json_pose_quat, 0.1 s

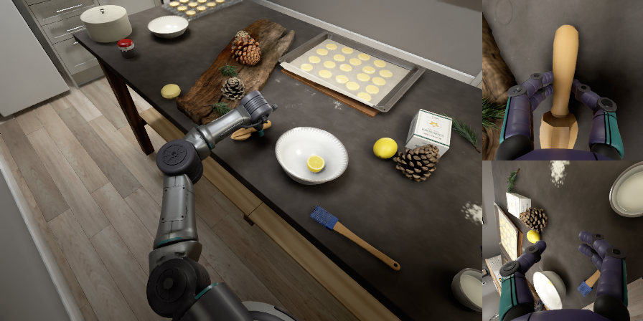R 425 -131 171, 66 14 -74, -63 -43 -64, 34, tips 0 -23 96, 8 22 97, -8 22 97. L 450 410 20, 39 29 -87, -21 -89 -39, 13, tips 0 12 96, 8 -13 96, -8 -11 97. Camera 33 54 557, 43 44 -79, 71 -70 0
{"right": {"position": [0.425, -0.131, 0.171], "rotation": [0.243, -0.803, 0.475, -0.266], "gripper": 0.034, "thumb": [0.000, -0.023, 0.096], "index": [0.008, 0.022, 0.097], "middle": [-0.008, 0.022, 0.097]}, "left": {"position": [0.450, 0.410, 0.020], "rotation": [0.179, -0.957, 0.143, -0.176], "gripper": 0.013, "thumb": [0.000, 0.012, 0.096], "index": [0.008, -0.013, 0.096], "middle": [-0.008, -0.011, 0.097]}}

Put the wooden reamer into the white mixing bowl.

{"right": {"gripper": 0.033, "middle": [-0.008, 0.023, 0.097]}, "left": {"position": [0.454, 0.408, 0.043], "gripper": 0.000, "thumb": [0.000, -0.007, 0.086], "index": [0.008, 0.002, 0.091], "middle": [-0.008, 0.003, 0.090]}}
